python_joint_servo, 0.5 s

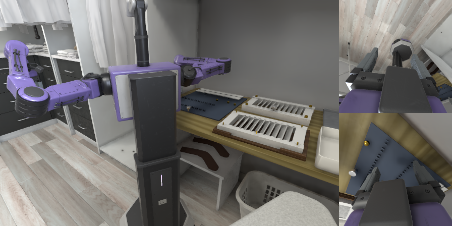R joints 134 83 49 123 -49 -110 -2, 405 -348 113, 0 0 -100, 97 -24 0, 94. L joints 89 141 122 125 -6 -154 104, 147 536 250, 0 0 -100, 77 -64 0, 94. Torso joints 766. Base. Camera -890 211 528, 86 -31 -40, -35 -94 -2
right.servo_j([2.344, 1.452, 0.858, 2.149, -0.852, -1.915, -0.041])
right.gripper.move(0.094)
left.servo_j([1.559, 2.466, 2.121, 2.181, -0.097, -2.680, 1.807])
left.gripper.move(0.094)
torso.move(0.766)
base.move(0.000, 0.000, 0.000)

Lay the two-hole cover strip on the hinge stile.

right.servo_j([2.386, 1.676, 0.873, 2.043, -0.863, -2.111, -0.043])
right.gripper.move(0.047)
